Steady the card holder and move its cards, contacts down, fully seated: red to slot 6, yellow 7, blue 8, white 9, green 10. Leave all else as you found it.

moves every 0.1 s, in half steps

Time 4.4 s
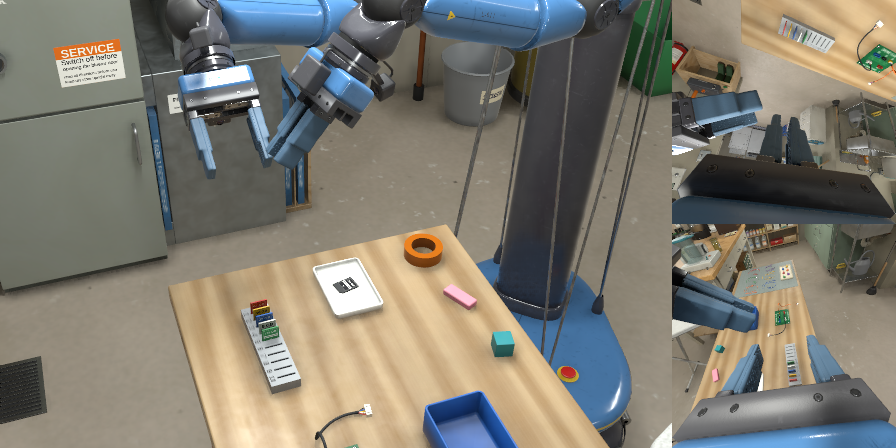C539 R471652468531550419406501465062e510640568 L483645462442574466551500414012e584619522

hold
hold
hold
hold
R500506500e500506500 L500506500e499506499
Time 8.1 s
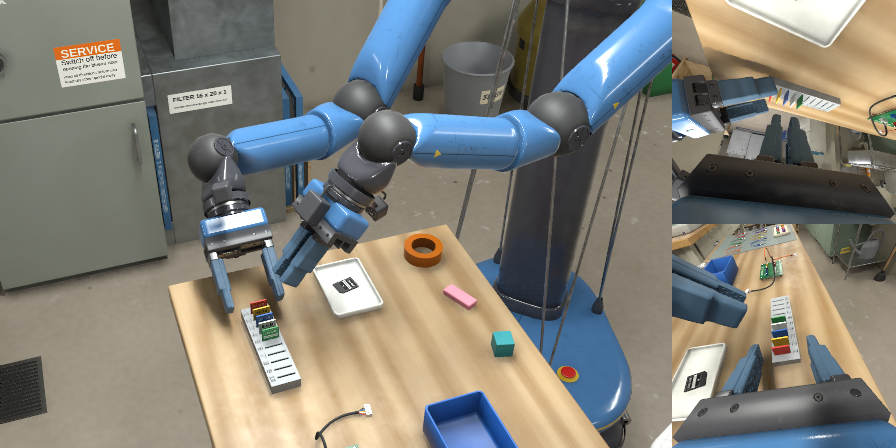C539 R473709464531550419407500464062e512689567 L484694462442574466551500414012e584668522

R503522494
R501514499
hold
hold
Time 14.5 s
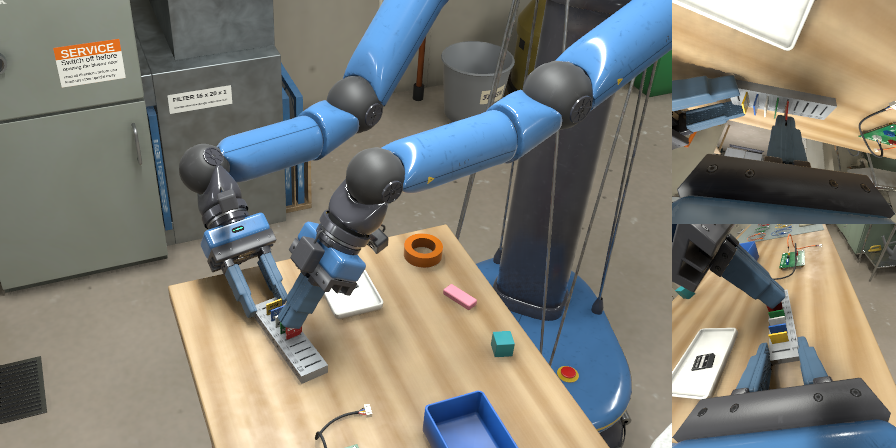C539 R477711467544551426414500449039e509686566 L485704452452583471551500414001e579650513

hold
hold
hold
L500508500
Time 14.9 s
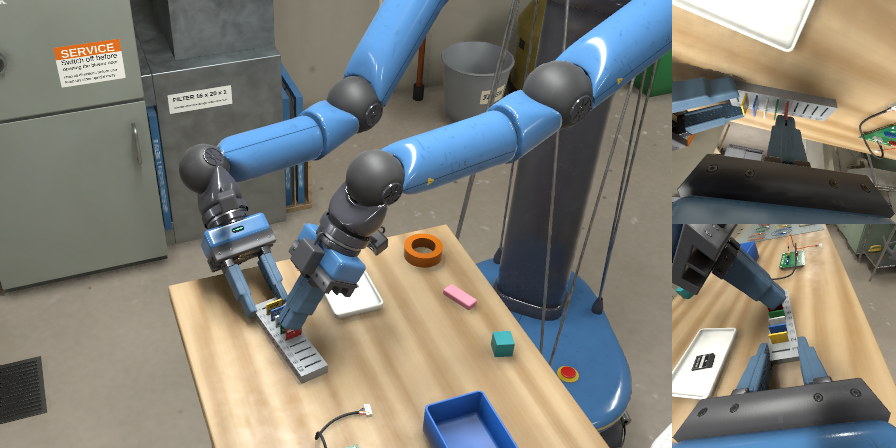C539 R477711467544551426414500449039e509686565 L485705452452583471551500414001e579650513

L499514499
L500516500
L500514500
L500510500
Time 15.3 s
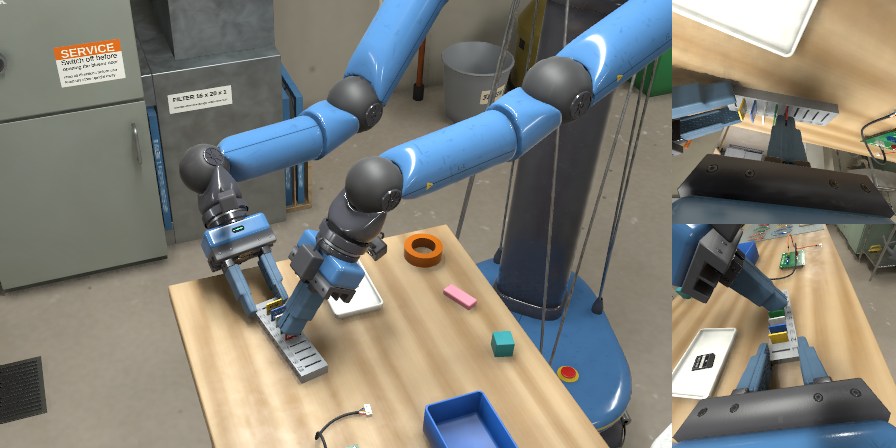C539 R477711467544551426414500449039e509686565 L485707452452583471551500414001e579649513

hold
hold
L500504500500500500510
L500502500500500500506
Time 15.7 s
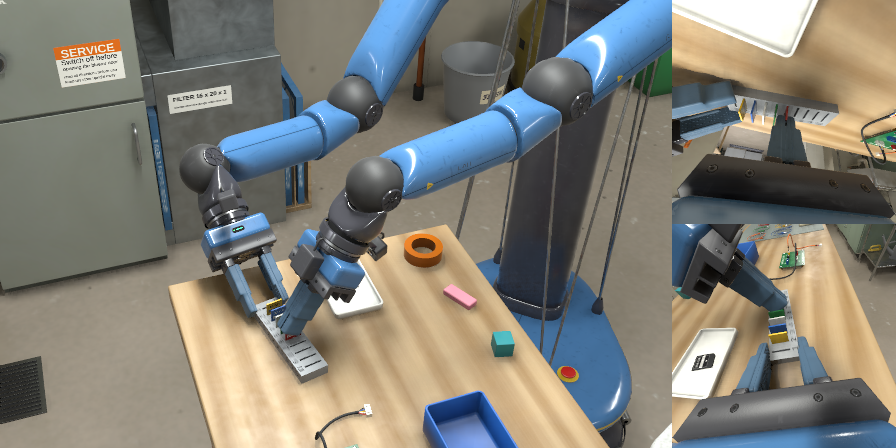C539 R477711467543551426414500449039e509686565 L485707452452583471551500414001e579649513

R500504500
hold
hold
hold
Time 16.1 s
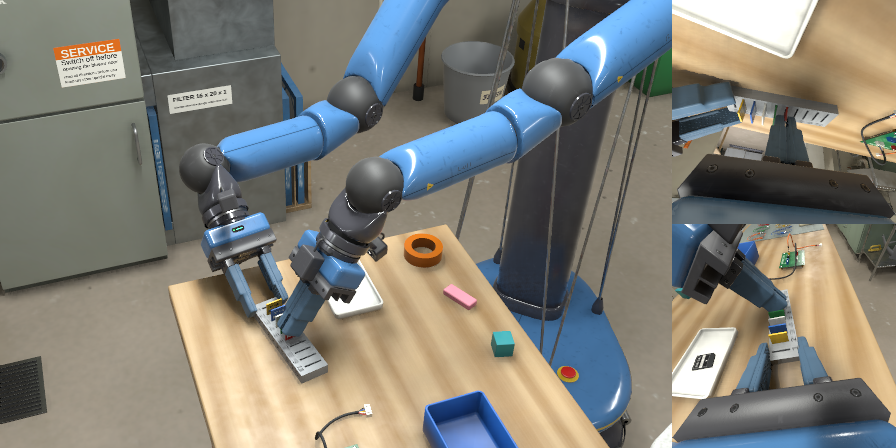C539 R477711467543551426414500449039e509686566 L485708452452583471551500414004e579649513

hold
hold
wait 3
L500498497
hold
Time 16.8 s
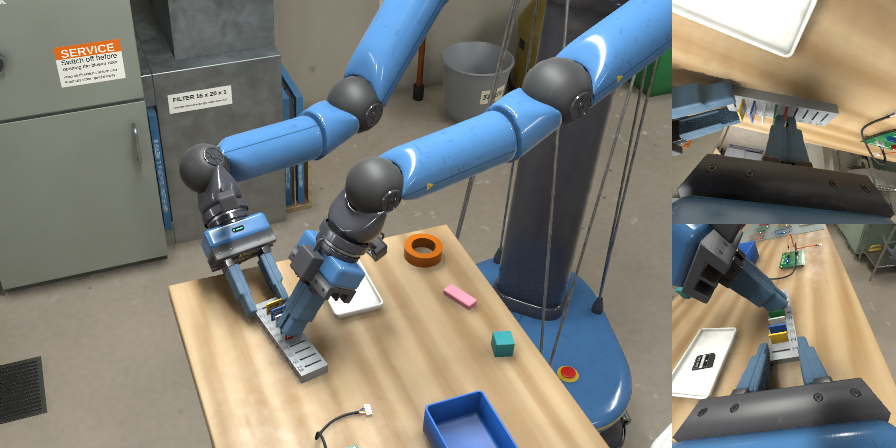C539 R477711467543551426414500449039e509686566 L485707451452583471551500414004e579649513

hold
hold
L500482500
L499466501
L494468511500500503500
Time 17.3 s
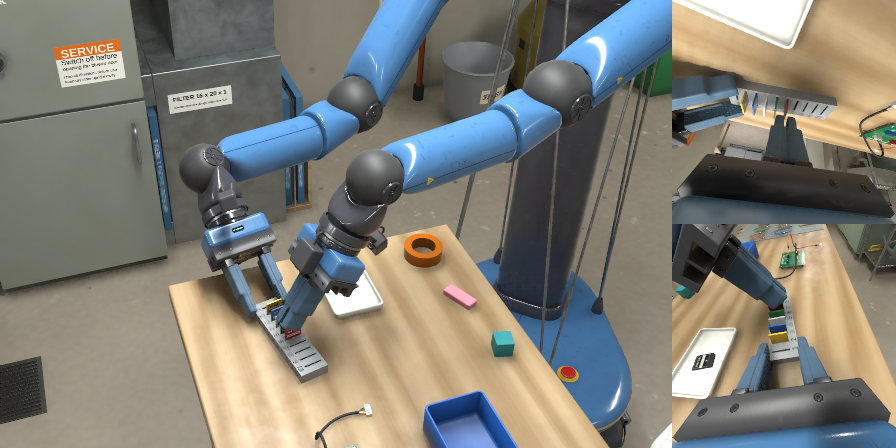C539 R477711467544551426414500449039e509686566 L485703452452583471551500414004e579650513

L487478524497500506500
L477490539494500511500
L470498547491500514500
L476506541493500513500
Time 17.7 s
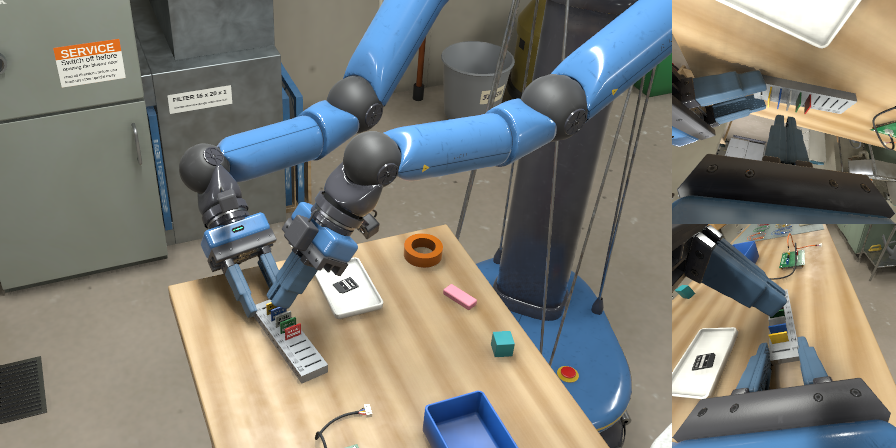C539 R477711467543551426414500449039e509686566 L480700459446578468551500414004e580660519

L483510528494500508500
L490512516
L496512504500500503500
hold
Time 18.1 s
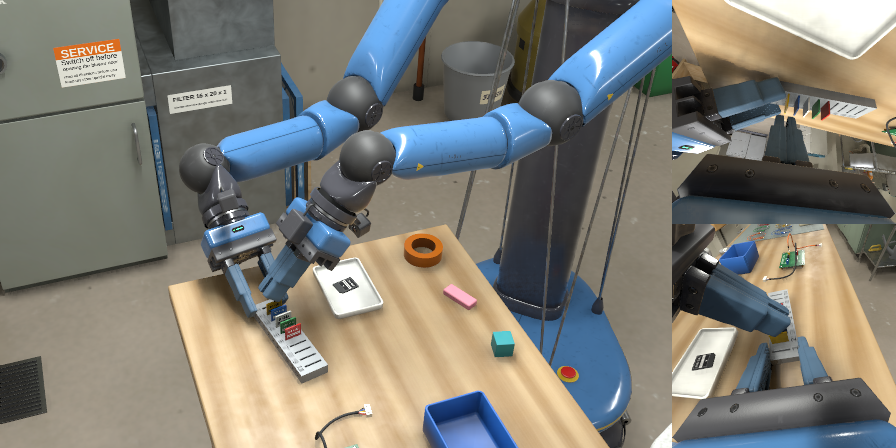C539 R477711467543551426414500449039e509686566 L478703464443574466551500414004e581663522

hold
hold
L500506500
L500514500
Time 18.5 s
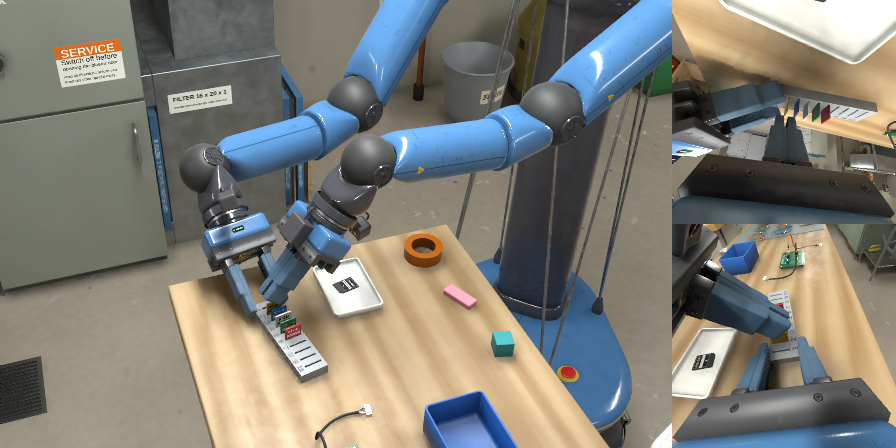C539 R477711467543551426414500449039e509686566 L478704464442574466551501414004e581664522

L500516500
L500512500
L500510500
hold
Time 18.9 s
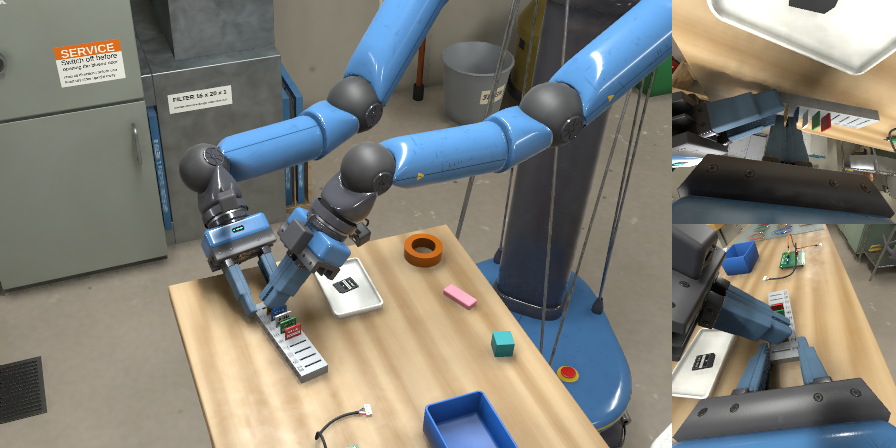C539 R477711467543551426414500449039e509686566 L478707464442574466551501414004e581664523

L500502500
L500502500499500499495
hold
hold
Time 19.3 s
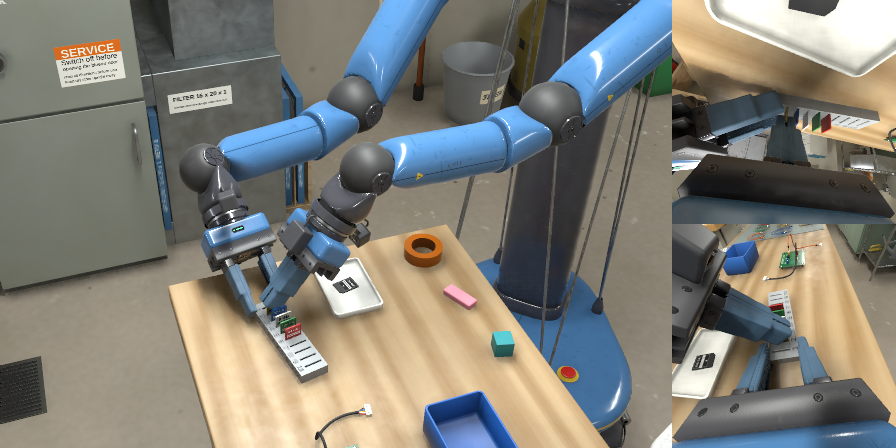C539 R477711467543551426414500449039e509686566 L478707464443575466551500414001e581664523

hold
hold
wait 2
L500492500
L500484500
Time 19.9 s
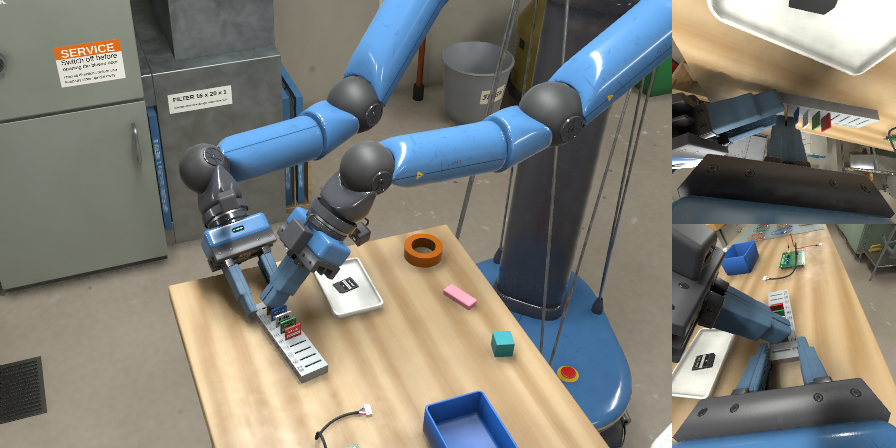C539 R477711467544551426414500449039e509686566 L478706464443575466551500414001e581664523

L500470500
L501458496
L509460486
L516468473
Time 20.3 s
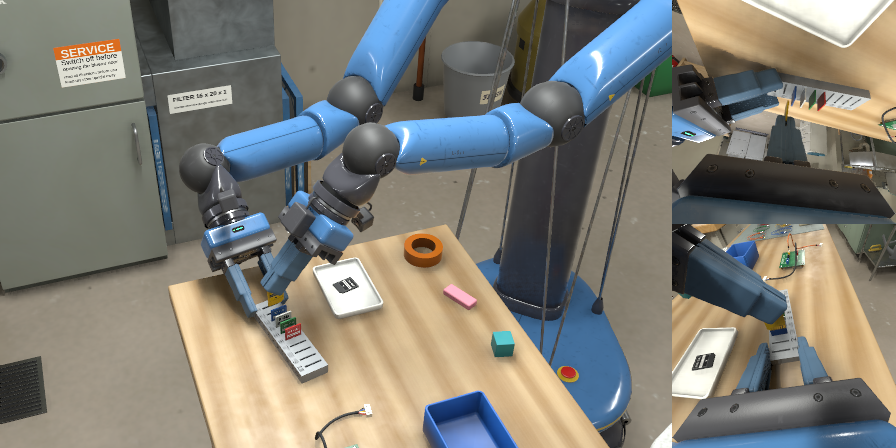C539 R477711467543551426414500449039e509686565 L479698462443575466551500414001e581663522

L527480453
L536492439
L534510446
L524522462
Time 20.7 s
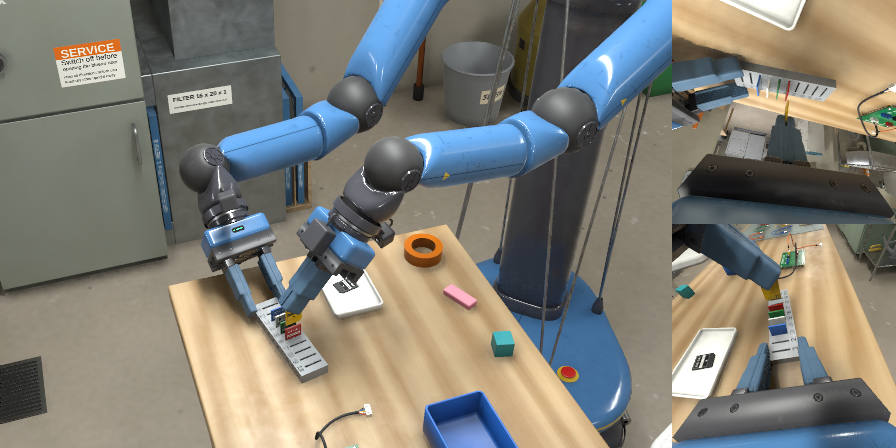C539 R477711467543551426414500449039e509686566 L486697450443575466551500414001e584663516

L513528479
L504526493
L501524499
L500518500
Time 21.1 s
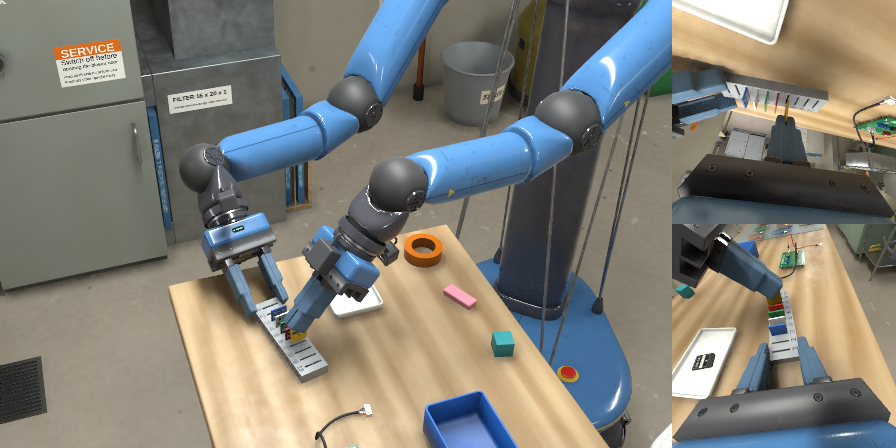C539 R477711467543551426414500449039e509686565 L487703449443575466551500414001e586663515

L500512500
L500510500
hold
L499502499
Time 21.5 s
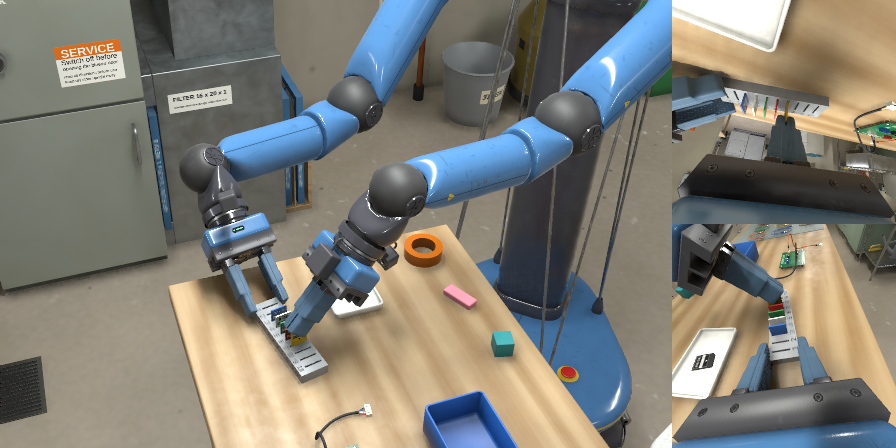C539 R477711467543551426414500449039e509686565 L487705449443575466551500414001e586664515

hold
hold
L500506500
L500512500
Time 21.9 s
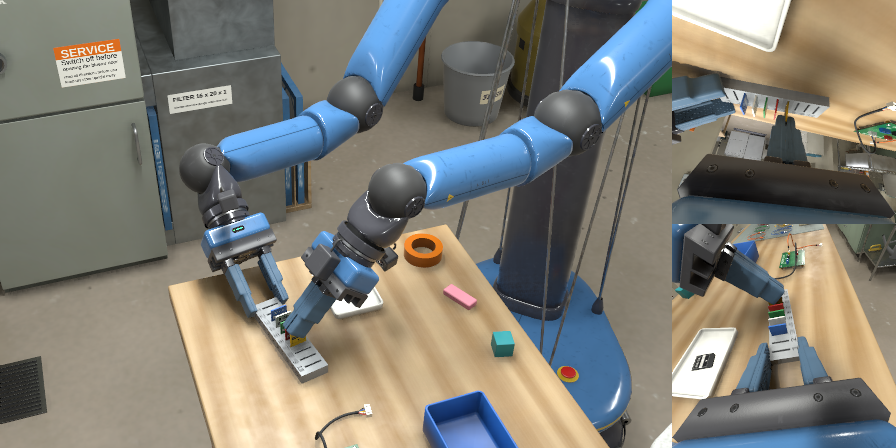C539 R477711467543551426414500449039e509686565 L487705449443574466551500414001e586663515

L500516500
L500514500
L501510499
hold
hold
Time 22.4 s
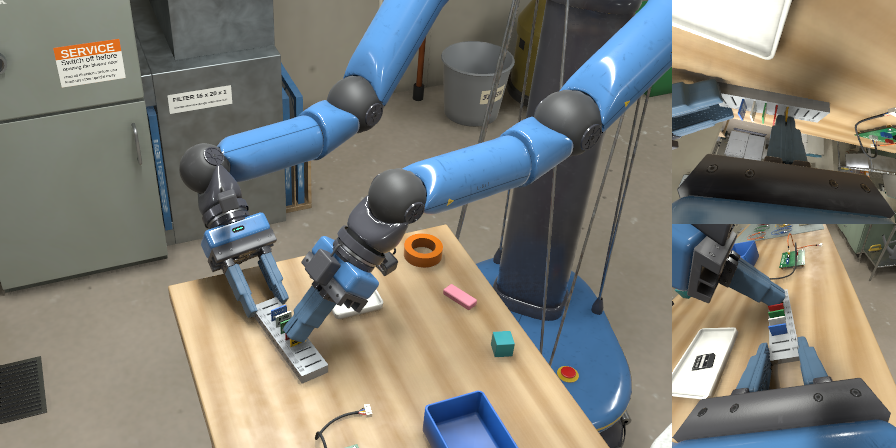C539 R477711467543551426414500449039e509686565 L487707449443574466551500414001e586663515

R500502500501500501510 L500502500500500500510
R500500500500500500508 L499502499500500500506
hold
hold
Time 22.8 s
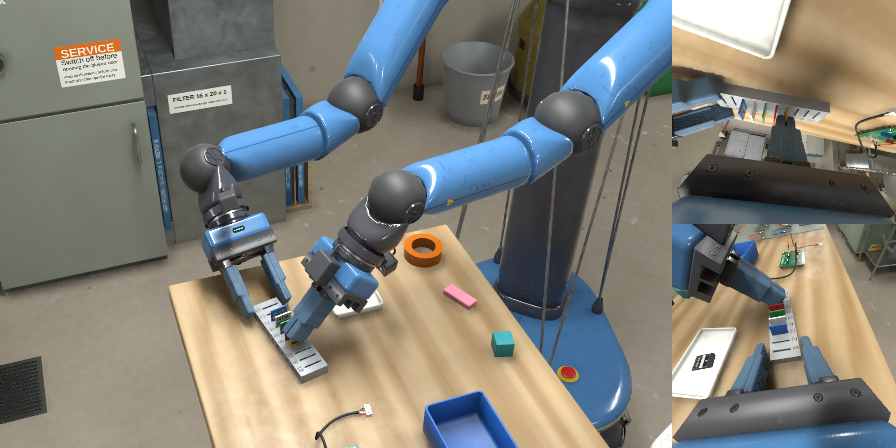C539 R477712467543551426414500449047e509686566 L487707449443574466551500414004e586663515

L501500499
hold
L501498501
hold
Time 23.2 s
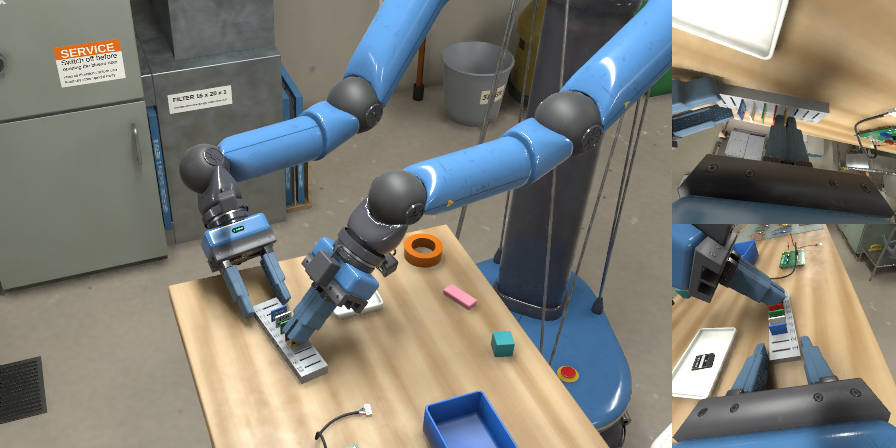C539 R477711467543551426414500449047e509686566 L487707448443574466551500414004e586663515

hold
hold
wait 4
R510496484 L500480503
R517496472499500499500 L500464503
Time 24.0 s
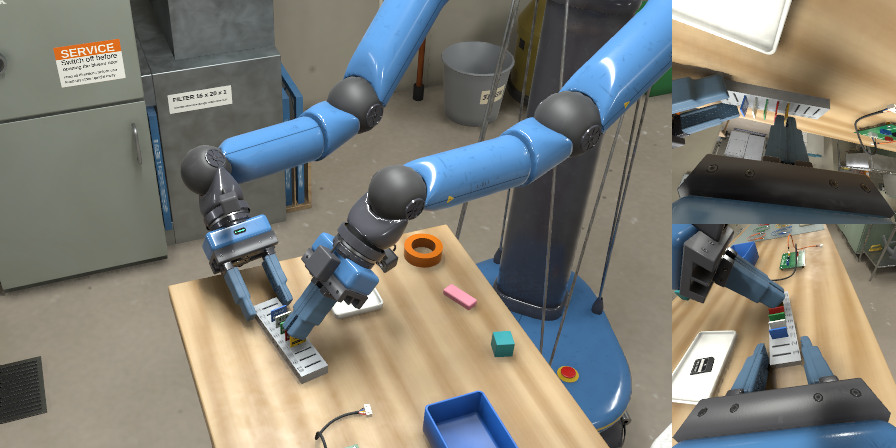C539 R479711464544551426414500449047e509686565 L487704449442574466551500414004e586664515

R516498473 L494466508501500499500
R511502483499500499479 L489478517503500497500
L483488528501500496500
L480494537503500494500
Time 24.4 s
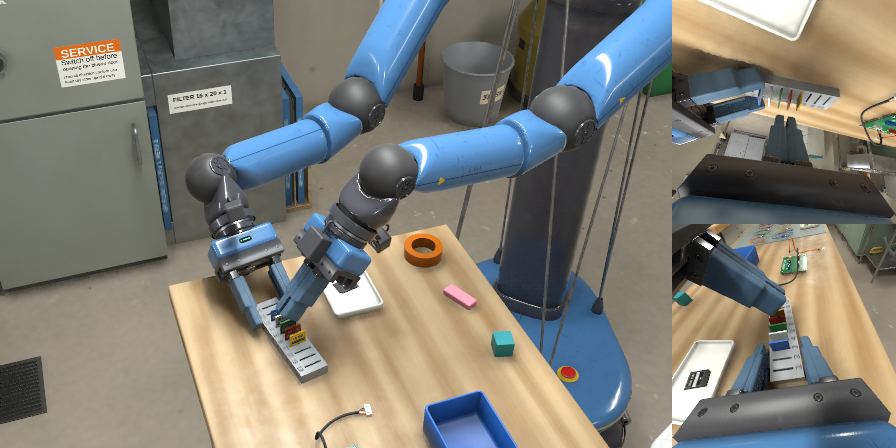C539 R480711461544550425414500449047e510685563 L484700453444576467551500414004e584662516

L477500539503500494500
L480504537503500494500
L487510527
L491512514501500499500
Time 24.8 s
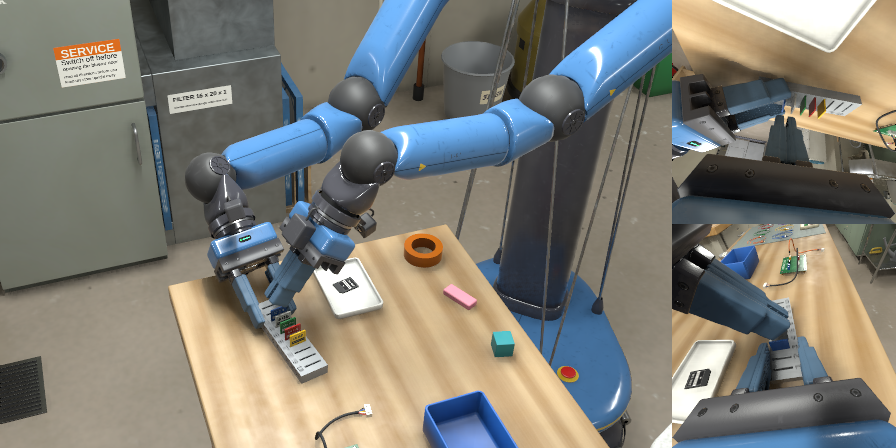C539 R480711461544550425414500449039e510685563 L480702460447579468551500414004e580659519

R501502499501500501500 L496512507
R500504500503500503500 L499508504
hold
R500506500
hold
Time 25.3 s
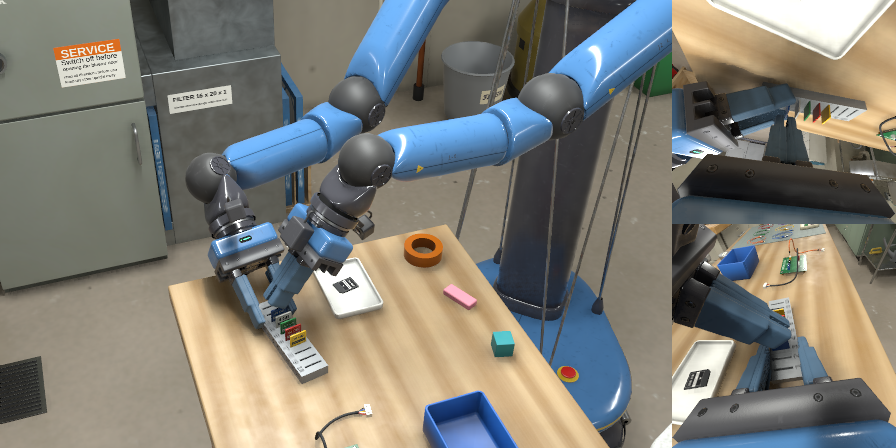C539 R480711461544550425414500449039e510684563 L480703461447579468551500414004e580659520

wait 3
L500502497
hold
L499500499
hold
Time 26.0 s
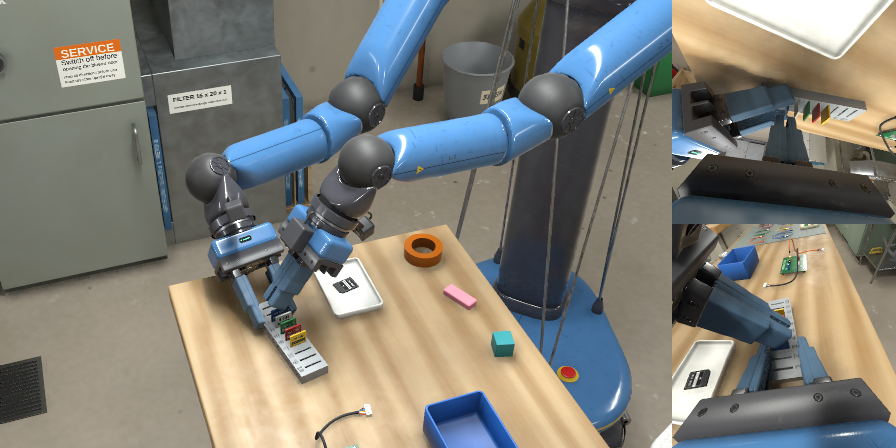C539 R480711461544550425414500449039e510684563 L480703461447579468551500414004e580659520

hold
L500502497
L500504497
L500506497
L500510500
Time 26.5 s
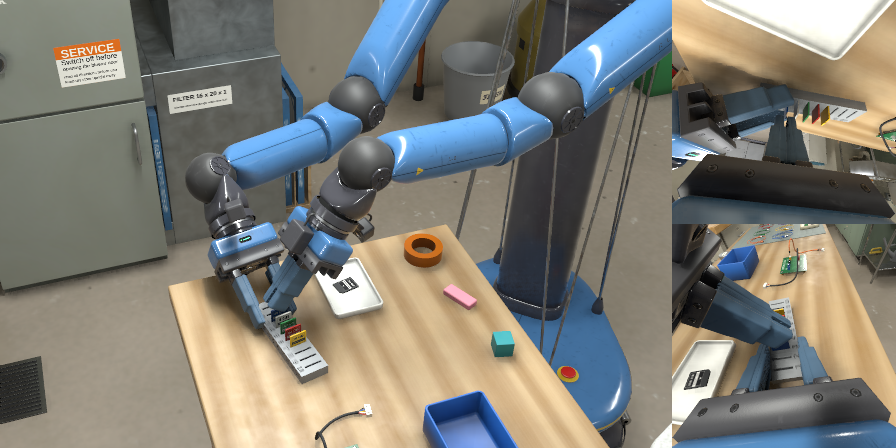C539 R480711461544550425414500449039e510684563 L480704460447579468551500414004e580658519

L500512500
L500514500
L500510500
L500506500
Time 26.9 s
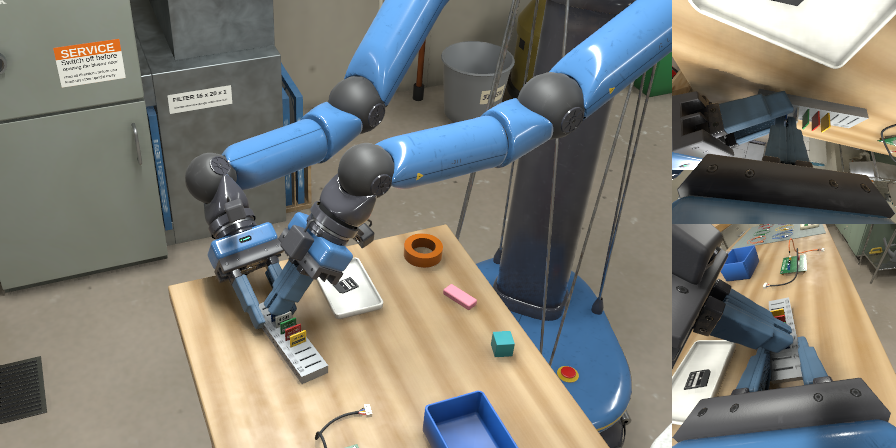C539 R480711461544550425414500449039e510684563 L480707460447579468551500414004e580659519

hold
hold
L499500499500500500495
hold
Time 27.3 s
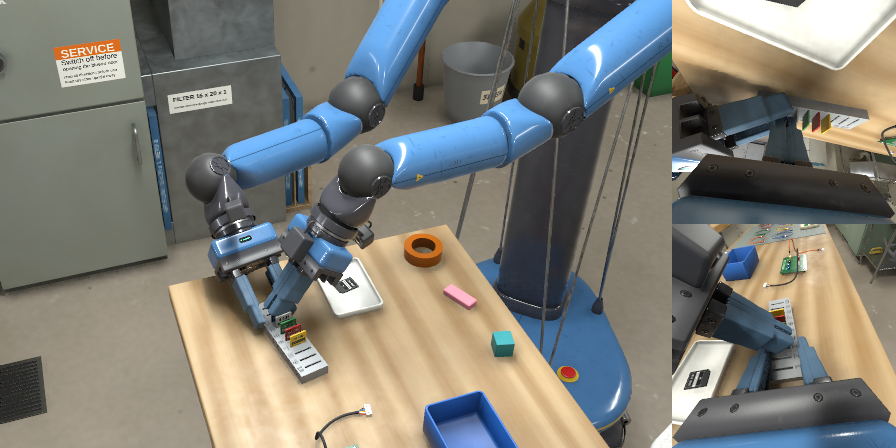C539 R480711461544550425414500449039e510684563 L480707460447579468551500414003e580658519

hold
hold
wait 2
L500494500
L500484500
